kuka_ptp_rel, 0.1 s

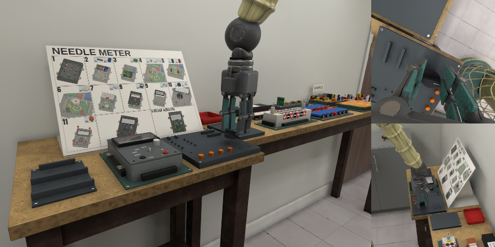R joints 154 16 -8 128 -25 -25 107, 555 -348 50, 0 0 -100, -99 15 0, 37. Torso joints 536. Camera 268 216 219, 61 -75 -26, -77 -64 2

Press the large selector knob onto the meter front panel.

PTP_REL {A1 0.34, A2 0.94, A3 2.37, A4 -0.19, A5 -2.86, A6 -1.49, A7 -3.87}
GRIP(26.9)
